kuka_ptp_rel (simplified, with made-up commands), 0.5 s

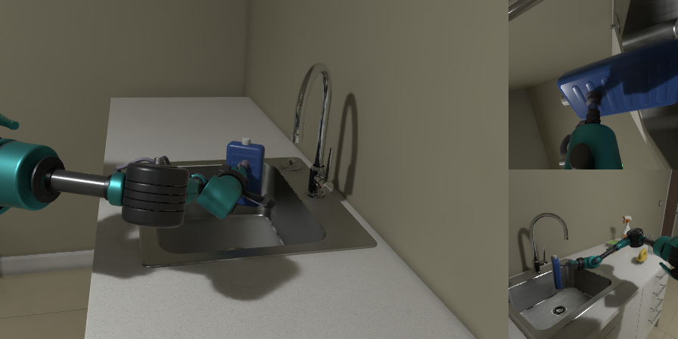R joints 119 76 -117 105 117 27 -112, 582 -373 1016, 96 28 6, 2 13 -99, 0. Torso joints 427. Camera -331 -916 1444, 80 45 -38, 51 -86 6

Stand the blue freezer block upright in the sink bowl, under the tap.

PTP_REL {A1 -0.96, A2 -6.47, A3 -1.54, A4 -2.58, A5 16.31, A6 8.23, A7 -12.99}
